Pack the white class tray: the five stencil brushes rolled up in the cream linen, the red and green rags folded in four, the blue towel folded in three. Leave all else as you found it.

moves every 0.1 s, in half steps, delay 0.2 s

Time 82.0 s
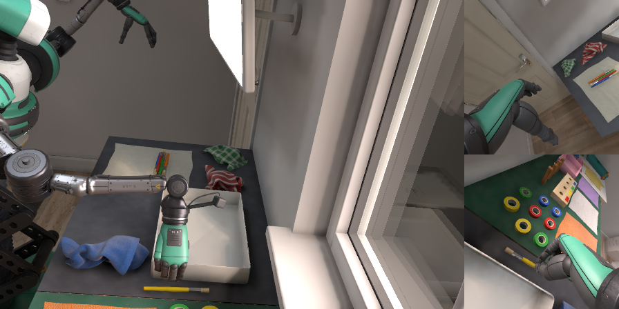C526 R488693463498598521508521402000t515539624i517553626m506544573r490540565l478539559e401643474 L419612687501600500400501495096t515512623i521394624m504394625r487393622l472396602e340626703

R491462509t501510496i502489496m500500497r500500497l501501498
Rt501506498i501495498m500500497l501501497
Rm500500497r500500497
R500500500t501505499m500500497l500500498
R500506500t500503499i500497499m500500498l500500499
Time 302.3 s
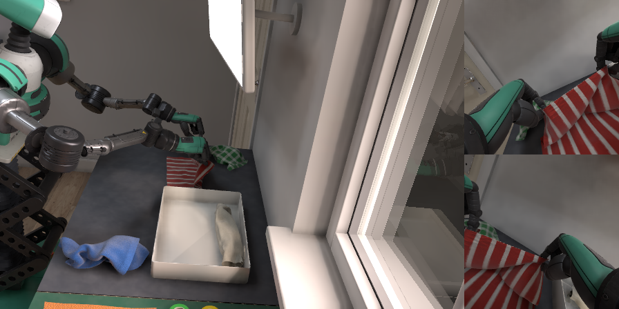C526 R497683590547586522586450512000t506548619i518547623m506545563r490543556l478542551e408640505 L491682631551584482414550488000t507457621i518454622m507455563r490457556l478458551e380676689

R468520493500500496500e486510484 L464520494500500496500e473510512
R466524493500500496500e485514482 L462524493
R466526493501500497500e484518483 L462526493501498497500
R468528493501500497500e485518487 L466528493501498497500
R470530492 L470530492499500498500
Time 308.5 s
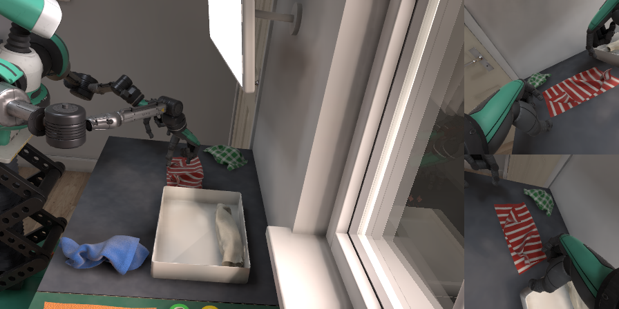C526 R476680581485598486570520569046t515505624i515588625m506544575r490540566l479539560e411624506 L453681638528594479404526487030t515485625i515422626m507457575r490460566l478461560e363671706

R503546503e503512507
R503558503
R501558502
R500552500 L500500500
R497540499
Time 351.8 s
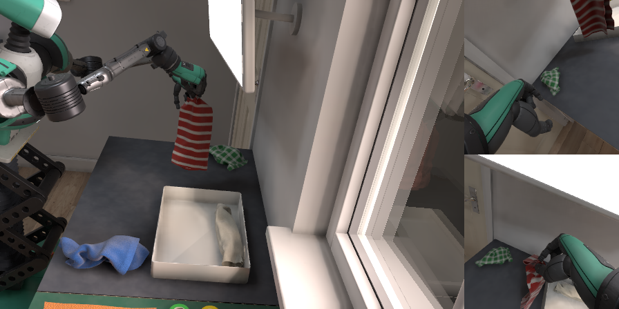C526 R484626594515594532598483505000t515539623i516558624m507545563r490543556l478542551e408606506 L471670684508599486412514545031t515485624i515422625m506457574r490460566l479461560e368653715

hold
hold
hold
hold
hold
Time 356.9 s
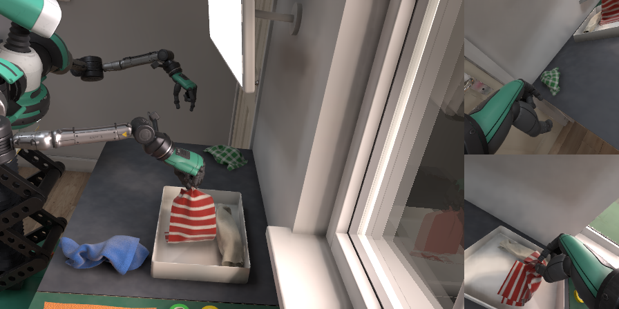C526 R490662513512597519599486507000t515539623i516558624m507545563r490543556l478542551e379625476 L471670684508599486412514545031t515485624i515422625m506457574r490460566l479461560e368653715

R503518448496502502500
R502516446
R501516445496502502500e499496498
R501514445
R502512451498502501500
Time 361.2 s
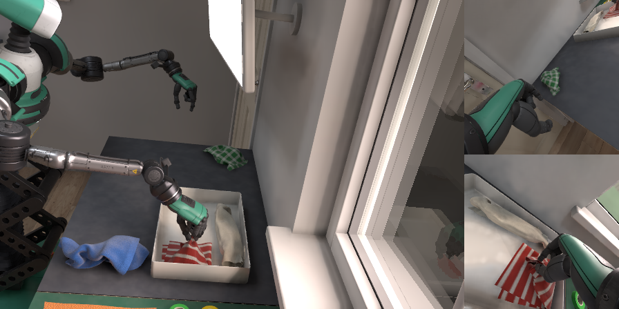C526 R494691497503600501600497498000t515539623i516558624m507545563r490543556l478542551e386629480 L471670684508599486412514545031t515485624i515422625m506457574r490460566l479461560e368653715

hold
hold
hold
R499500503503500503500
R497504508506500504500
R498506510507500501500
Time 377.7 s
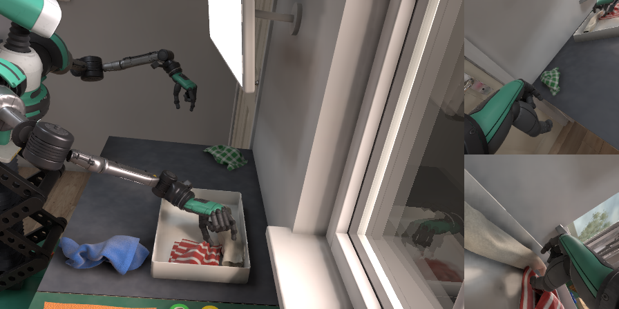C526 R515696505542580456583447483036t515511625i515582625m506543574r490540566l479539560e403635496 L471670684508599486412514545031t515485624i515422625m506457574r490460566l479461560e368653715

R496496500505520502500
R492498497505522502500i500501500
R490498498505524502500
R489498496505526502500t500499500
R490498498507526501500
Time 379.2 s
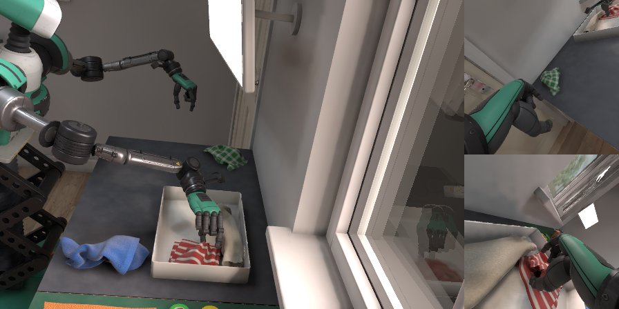C526 R507697502508588454548456424039t515510625i515584625m506543574r490540566l479539560e413639514 L471670684508599486412514545031t515485624i515422625m506457574r490460566l479461560e368653715

R492504493505520498500e507508530
R495502494501512497500
hold
hold
hold
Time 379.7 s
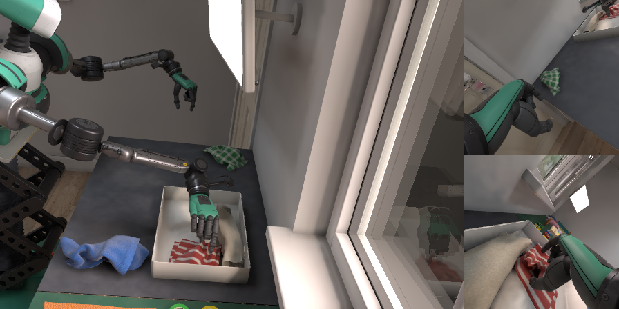C526 R505698500502590456532458415039t515510625i515584625m506543574r490540566l479539560e415641522 L471670684508599486412514545031t515485624i515422625m506457574r490460566l479461560e368653715

R497500497493506499500t500502500i500497500
R495504494485512496500t500503500i500496500
R494506492485514496500t500509500i501490500m500500498r500500498l500500498
R492506488488512497500t500503500i500496500m500501500r499500500l501500500
R493504479490508498500r500500501
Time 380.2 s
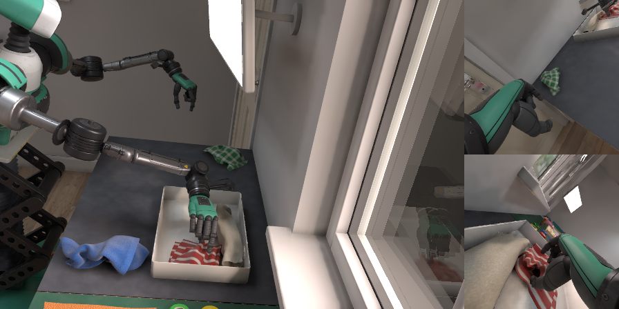C526 R504698499501587450526452417034t515513624i515581625m506543574r490540566l479539560e416642527 L471670684508599486412514545031t515485624i515422625m506457574r490460566l479461560e368653715

R496502473t500507499i500492499m500500499r500500499l501500500
R496502473t500499500i500499500m500500501r501500500l500500501
R497502479t500498500i500502500m500500501r500500501
R493500490m500500501r500500501
R488500499
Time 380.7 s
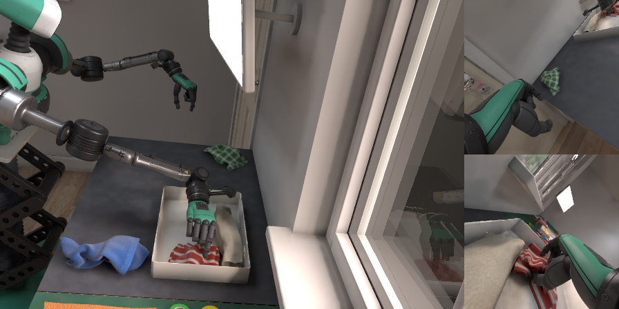C526 R503699493500584446521447418024t515519624i515574625m506544574r491540566l479539560e416645531 L471670684508599486412514545031t515485624i515422625m506457574r490460566l479461560e368653715

R484500503t500497500l500500499
R481500506
R477500508t500496501
R478500510
R478500510t499496501
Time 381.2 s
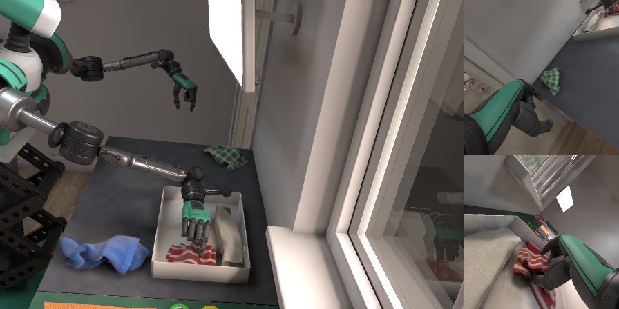C526 R499699493500584446522447418027t515518624i515577625m506544574r490540566l479539559e415643523 L471670684508599486412514545031t515485624i515422625m506457574r490460566l479461560e368653715

R478500510502500499500
R480500509t499496500
R480500509
R480500509e498492486
R484502509
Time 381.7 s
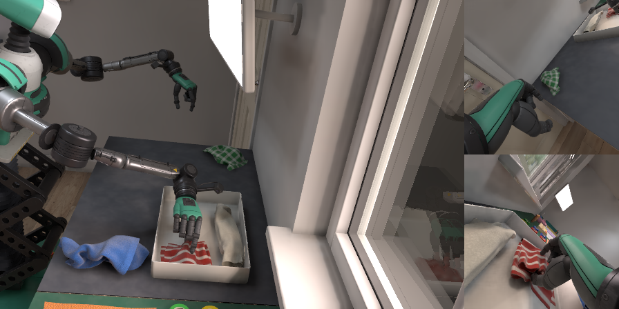C526 R493699496500584446522447418029t515517625i515577625m506544574r490540566l479539559e412642515 L471670684508599486412514545031t515485624i515422625m506457574r490460566l479461560e368653715

R491500504
hold
hold
hold
R509502500
R516502501t500498500
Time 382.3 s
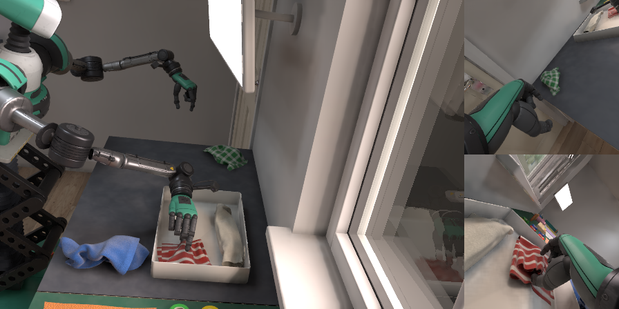C526 R490699498500584446522447418029t515516624i515577625m506544574r490540566l479539559e412641512 L471670684508599486412514545031t515485624i515422625m506457574r490460566l479461560e368653715

R521502502
R522502501
R522502499t502498500
R519502498
R519502498
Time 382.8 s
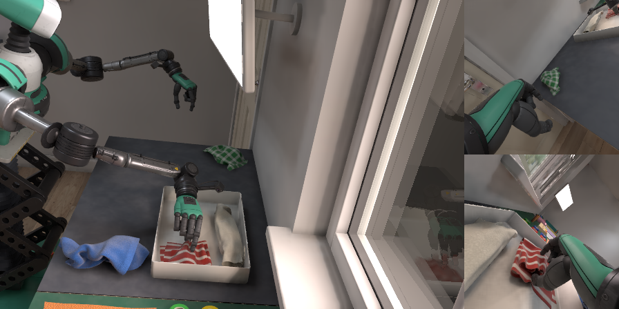C526 R495699498500584446522448418029t514516624i515577625m506544574r490540566l479539559e414642517 L471670684508599486412514545031t515485624i515422625m506457574r490460566l479461560e368653715

R518502496
R516502497t502499501
R512500497498500501500
R508496498
R505492502t502498500
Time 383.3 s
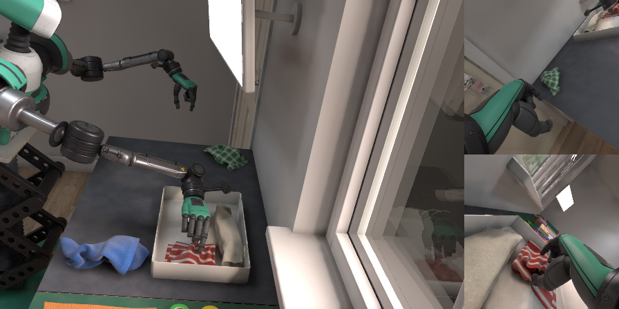C526 R500699498500584446522448418028t514517624i515577625m506544574r490540566l479539559e415643524 L471670684508599486412514545031t515485624i515422625m506457574r490460566l479461560e368653715

R505492506
R502494514t500500499
R501494522t499501500
R501494526
R500496524t499501500
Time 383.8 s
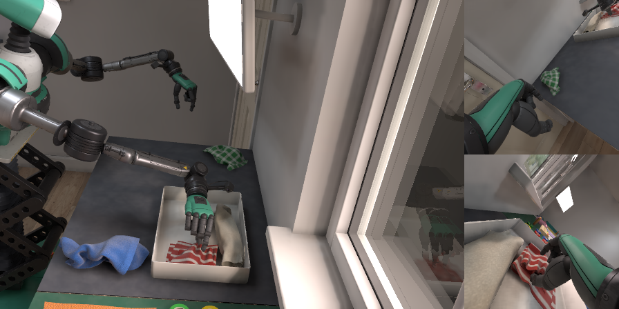C526 R501697499500584446522447418030t516515624i515577625m506544574r490540566l479539559e416643528 L471670684508599486412514545031t515485624i515422625m506457574r490460566l479461560e368653715

R501498522
R500500513
hold
hold
hold
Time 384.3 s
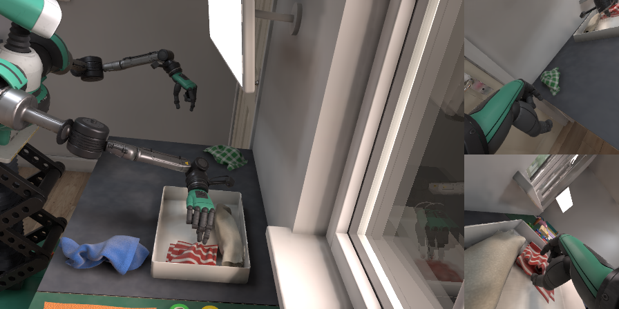C526 R501696505500584446522447418028t515517624i515577625m506544574r490540566l479539559e417643531 L471670684508599486412514545031t515485624i515422625m506457574r490460566l479461560e368653715

R497494503504494505500t500499500
R495490509509486509500t500498500i500501500
R493488510511482515500
R492488512510478517500t500498500i500502500
R493488514509476520500e492474458
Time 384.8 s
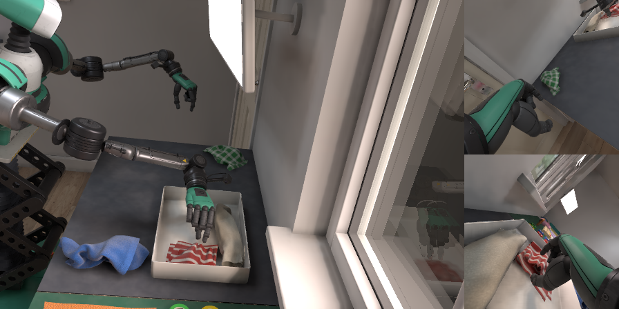C526 R501696506499586449530452418030t515516624i515578625m506544574r490540566l479539559e416642526 L471670684508599486412514545031t515485624i515422625m506457574r490460566l479461560e368653715

R491490515509478520500t500498500i500502500e492474464
R492490512509478520500
R493494510507478521500
R493498508505480522500i500501500
R492502506505480520500t500499500
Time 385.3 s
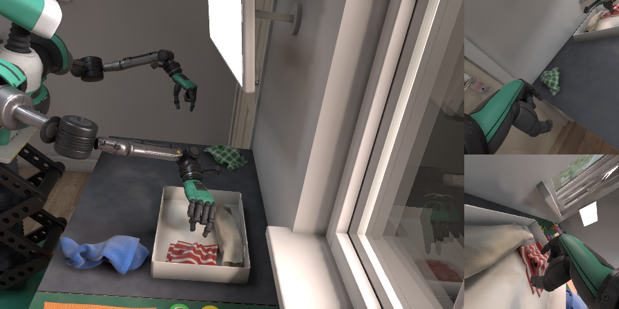C526 R498693510493589455555466423033t515514624i515580625m506544574r490540566l479539559e414636515 L471670684508599486412514545031t515485624i515422625m506457574r490460566l479461560e368653715

R492504506503478521500
R492506506503478521500t500499500i500501500
R491508504503478521500
R491510504501480522500t500499500i500501500
R492512506500482520500
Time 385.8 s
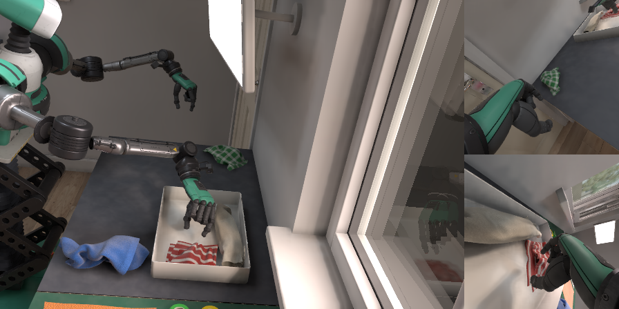C526 R496695512484588456574482435035t515513624i515581625m506544574r490540566l479539559e412634510 L471670684508599486412514545031t515485624i515422625m506457574r490460566l479461560e368653715

R493514503499484518500t500499500i500501500
R494512501498488514500
R496512500497492512500
R500512496498498510500
R503514488499500507500
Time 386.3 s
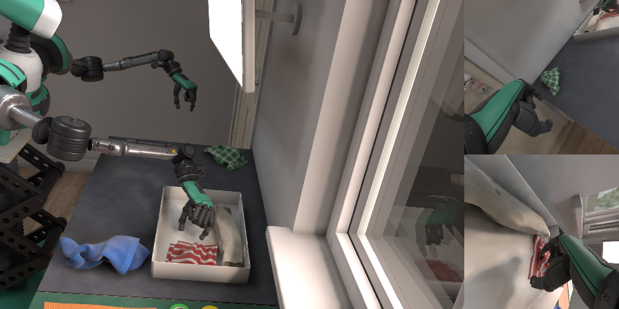C526 R494698512476584452585495447036t515512624i515582625m506544574r490540566l479539559e411634509 L471670684508599486412514545031t515485624i515422625m506457574r490460566l479461560e368653715

R503512483498502505500
R502510481497502503500
R501506488
hold
hold
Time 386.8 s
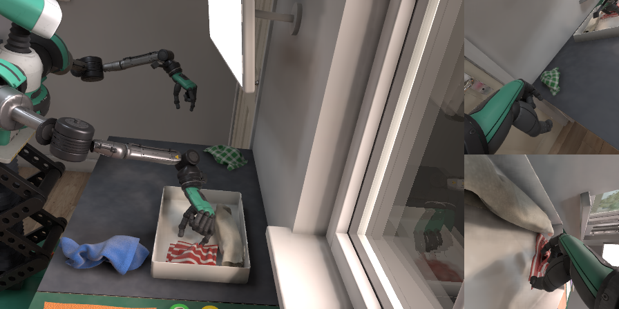C526 R494701509471582451585499447036t515512624i515582625m506544574r490540566l479539559e412636511 L471670684508599486412514545031t515485624i515422625m506457574r490460566l479461560e368653715

hold
R495500498t500503500i500497500
R492502497t501508500i501492500m500500498r500500498l500500499
R493504494t500504500i500496500m500499500r500500499l501500500
R495502494499500498500t500507500i500494500m500500499
R498502495499502498500t500499500i500501500m500500501r500500501l500500501
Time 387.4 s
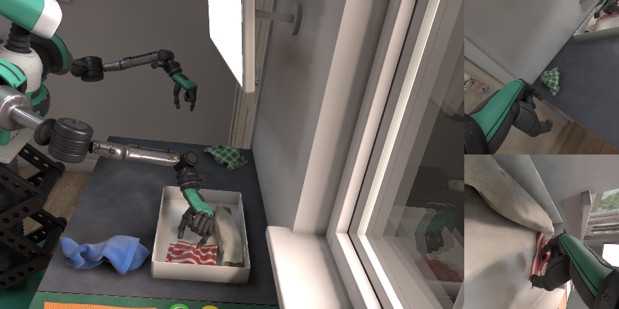C526 R493702508471582451585498447029t515516624i516577625m506544573r490540565l479539559e412636510 L471670684508599486412514545031t515485624i515422625m506457574r490460566l479461560e368653715

R499500494498506496500i500502500
R502500490497510497500
R503500488497512497500
R502500490496514495500
R501500493496512495500
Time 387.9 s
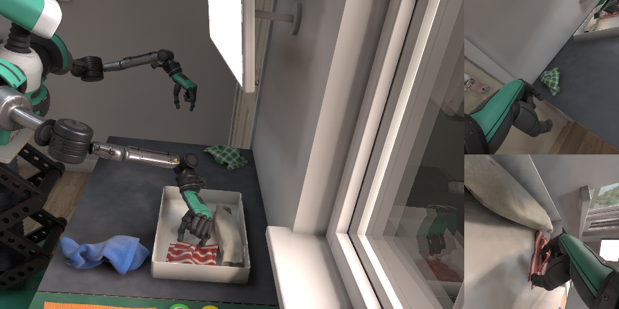C526 R493702506470582451582495443029t515516624i515577625m506543574r490540566l479539560e412637510 L471670684508599486412514545031t515485624i515422625m506457574r490460566l479461560e368653715

R501502497495508494500e503498512
R499502498494506492500
R497502499494506492500
R496506500495504494500
R497506499
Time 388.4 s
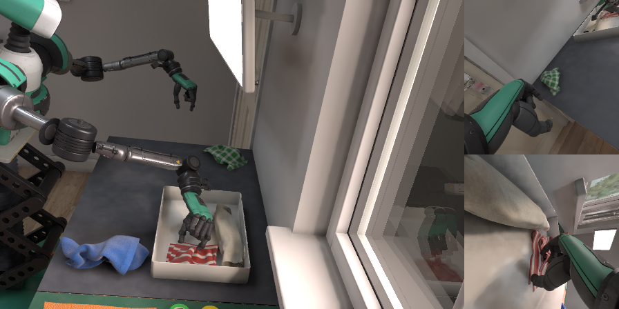C526 R493702505471581450576488436029t514516624i515578625m506543574r490540566l479539560e413637514 L471670684509599486412514545031t515485624i515422625m506457574r490460566l479461560e368653715

hold
Rt503499500
hold
R499504498t503500500
R498498501502496499500t502505500i500496500m500500499r500500499l500500499
R498490505506490499500t502510499i500491499m500500497r500500497l500500498
R499480507509488500500t502517497i501484497l501500497
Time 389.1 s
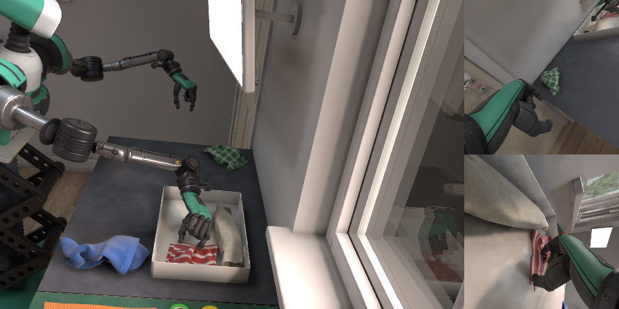C526 R493702505472581449575485435028t513517624i515577625m506543574r490540566l479539560e413638514 L471670684508599486412514545031t515485624i515422625m506457574r490460566l479461560e368653715

R498476505511486499500t502515497i502485497m500500498
R498476501512484497500t501505499i501495499l501500500
R500476496515482493500t499492502i499507502m500500502r500500502l500500502
R502474490518482492500t499484503i498515503
R502476486522480490500t499490502i498509502m500500502l500500502
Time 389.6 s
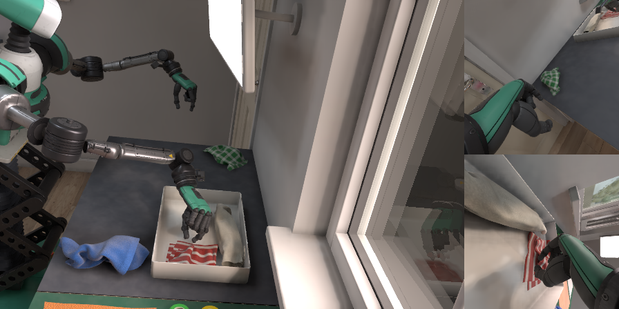C526 R493698506480586453583490445005t516533622i517562623m506543571r490540563l479539557e410634506 L471670684508599486412514545031t515485624i515422625m506457574r490460566l479461560e368653715

R506476484524478489500t500492501i499507501m500500502r500500501
R507478481523478492500t500498500i500502500m500500501
R505484482521478493500t500497500i500503500
R505490482517478494500t500499500i500501500
R505494482513476499500
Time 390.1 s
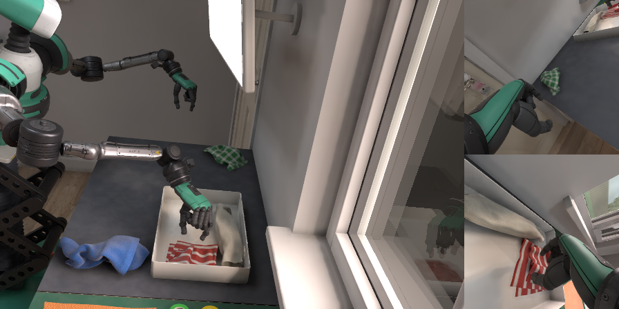C526 R495692503494595469591492460025t515519624i515575625m506543574r490540566l479539560e400631492 L471670684508599486412514545031t515485624i515422625m506457574r490460566l479461560e368653715

R504498480510476502500i500499500
R504502480511476504500t500501500e485492487
R504504480509476505500
R503502483507478506500t500505500i500495500m500500499l500500499
R502504486504484505500t500501500i500499500m499500500l501500500
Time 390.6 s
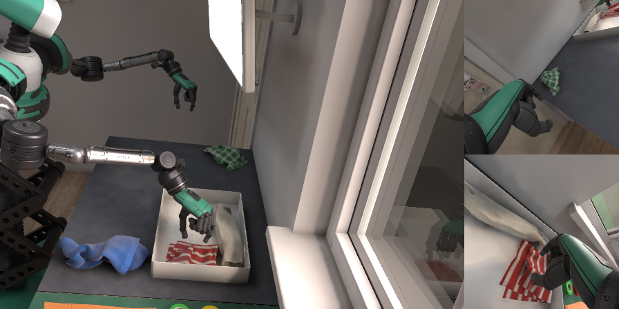C526 R497692499499598480598497481026t515518624i515576625m506543574r490540566l479539560e393630486 L471670684508599486412514545031t515485624i515422625m506457574r490460566l479461560e368653715

R503500492503492501500l500500501
R501500497i500501500m500500501l500500501
hold
hold
R500498504499508498500
R499498507499516494500
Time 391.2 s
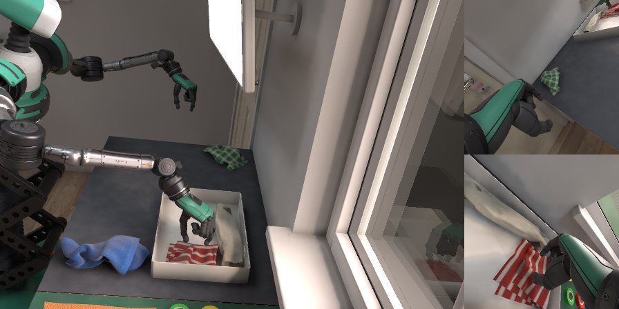C526 R497692496499599483600500490024t515520624i515574626m506543574r490540566l479539560e392630485 L471670684508599486412514545031t515485624i515422625m506457574r490460566l479461560e368653715

R501498511499522489500
R501498511499526489500
R500498515499530489500
R500498515497530488500
R501500513497530488500
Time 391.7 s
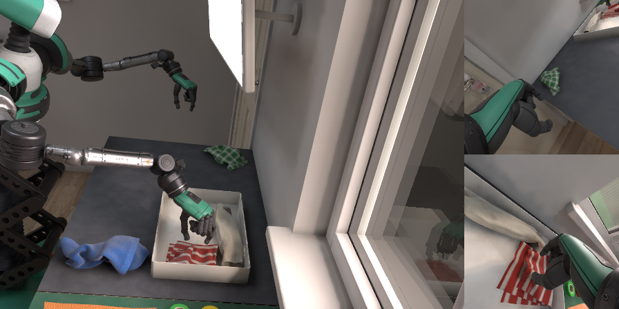C526 R498692498502598482597493475024t515520624i515574626m506543574r490540566l479539560e393630485 L471670684508599486412514545031t515485624i515422625m506457574r490460566l479461560e368653715

R501500511495530489500
R502500508495530489500
R502500508495528489500e523500520
R500500504493528490500
R502500504493528490500
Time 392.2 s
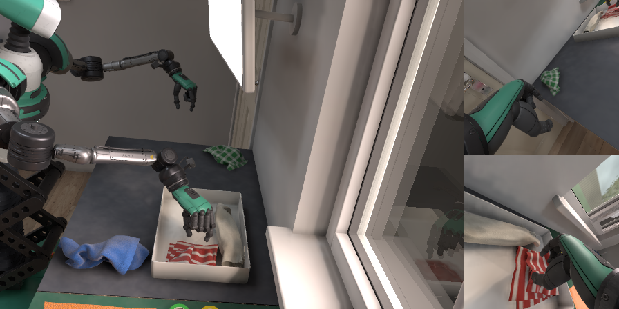C526 R498692501507597477584482449024t515519624i515574626m506543574r490540566l479539560e397632489 L471670684508599486412514545031t515485624i515422625m506457574r490460566l479461560e368653715

R501504502494530492500
R501504502491530491500
R502506504490530492500
R502508504490532492500
R501508502490530492500
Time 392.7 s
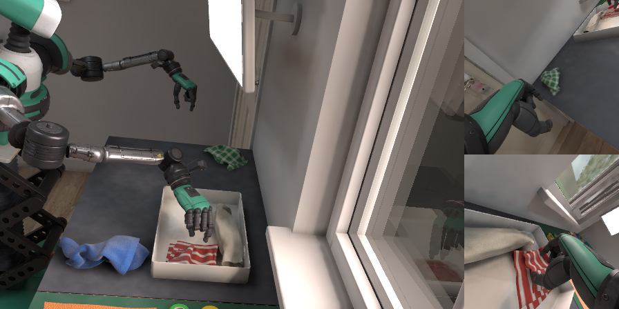C526 R499692501509595469565471430024t515519624i515574626m506543574r490540566l479539560e403633496 L471670684508599486412514545031t515485624i515422625m506457574r490460566l479461560e368653715

R501508502490528493500
R501510502489528494500
R502510504489526496500
R502510504491520495500
R501510502494516496500
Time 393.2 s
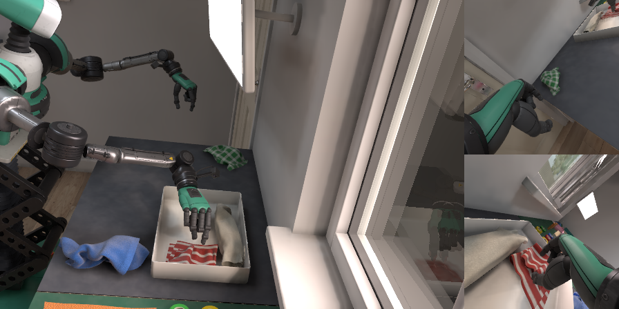C526 R499694502506590458542459419024t515519624i515574626m506543574r490540566l479539560e410638508 L471670684508599486412514545031t515485624i515422625m506457574r490460566l479461560e368653715

R500510500495512498500
R502508499496508500500
R502508495
R503510488
R503510483
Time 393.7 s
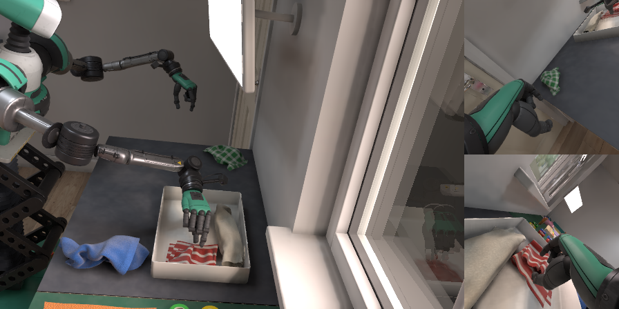C526 R499697502502588452529453416024t515519624i515574626m506543574r490540566l479539560e414641518 L471670684508599486412514545031t515485624i515422625m506457574r490460566l479461560e368653715

R504508480
R503504479
R504500480
R502498479
R502498479e499492494
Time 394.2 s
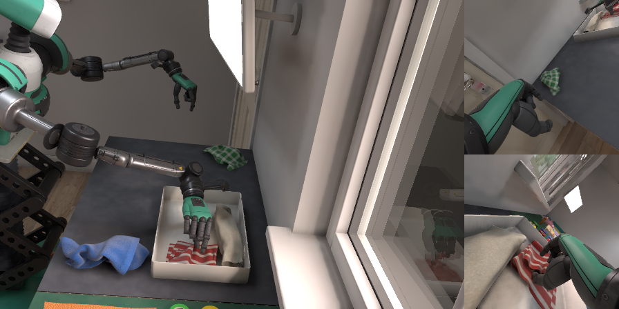C526 R500699497501587452529453416024t515519624i515574626m506543574r490540566l479539560e414643518 L471670684508599486412514545031t515485624i515422625m506457574r490460566l479461560e368653715

R502500481
R503498483
R501500484
R500500487
hold
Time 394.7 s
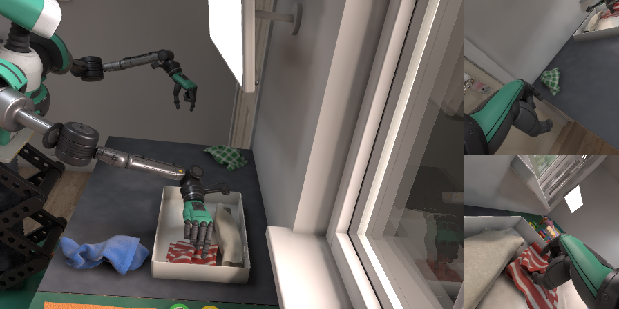C526 R501699492502587452529453416024t515519624i515574626m506543574r490540566l479539560e414642517 L471670684508599486412514545031t515485624i515422625m506457574r490460566l479461560e368653715

hold
hold
hold
hold
R495498498
R491496495
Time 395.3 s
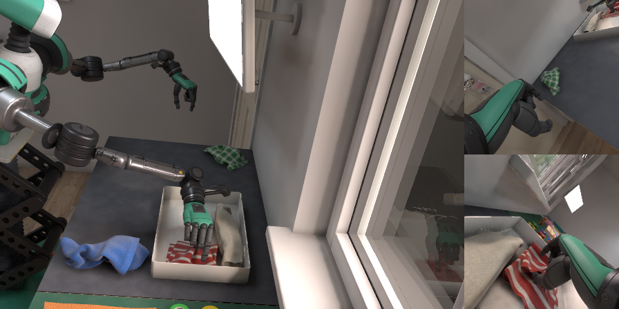C526 R501699491502587452529453416024t515519624i515574626m506543574r490540566l479539560e413642517 L471670684508599486412514545031t515485624i515422625m506457574r490460566l479461560e368653715

R489496494
R488498497
R486498498
R485498500
R485498500
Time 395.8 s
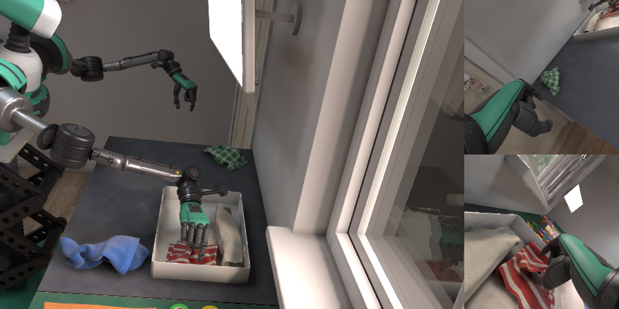C526 R499699490502587451529453416024t515519624i515574626m506543574r490540566l479539560e412641513 L471670684508599486412514545031t515485624i515422625m506457574r490460566l479461560e368653715

R484498503
R485498505
R486500504
R487500501
R490500502
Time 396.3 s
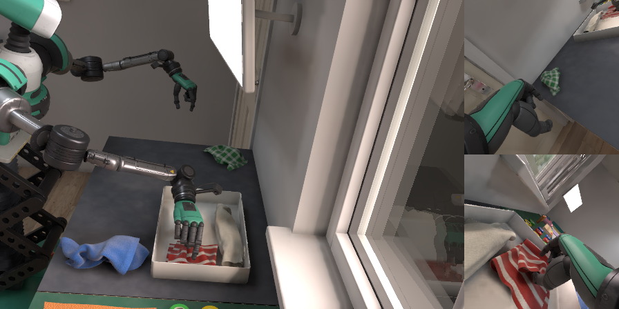C526 R495699490502587451529453417024t515519624i515574626m506543574r490540566l479539560e410640508 L471670684508599486412514545031t515485624i515422625m506457574r490460566l479461560e368653715

R495500502
hold
hold
R502498499494502496500t500502500i500497500
R504498500489504494500t500504500i500496500m500500499l500500499
R504500500487506495500t500502500i500498500m500501500
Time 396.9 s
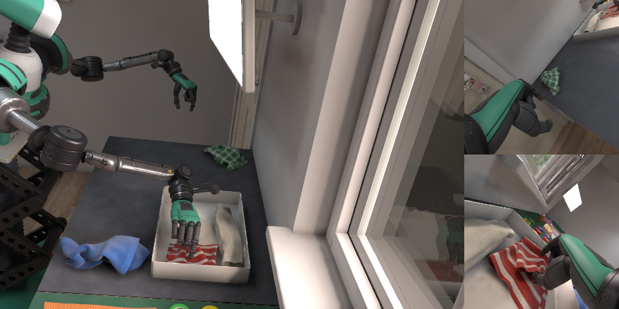C526 R493699491501587451529453416024t515519624i515574626m506543574r490540566l479539560e409640506 L471670684508599486412514545031t515485624i515422625m506457574r490460566l479461560e368653715

R505500502488504497500t500502500i500497500
R503500501493502499500t501508499i501491498m500500499r500500498l500500499
R500498500t500501500i500498500m500499500r499500500l500500501
Rt500506499i500494499m500500499r500500499l500500499
Rt499500501i499501501m500500501r500500501l500500501
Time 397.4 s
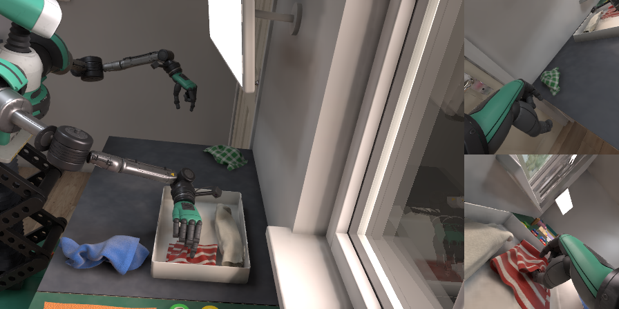C526 R494698491503582443524444421017t515524624i516568625m506544574r490540565l479539559e411642511 L471670684508599486412514545031t515485624i515422625m506457574r490460566l479461560e368653715

Rt500501500i500499500
R501500502t500506499i500494499m500500498r500501499l501500499
Rt500501500i500499500m500501500r500500501l501500500
R500500504t500504499i500496499m500500499r500500499l500500499
R500500504t500499501i500501501m500500502r500500501l500500501
R500500504i499500500m500500501
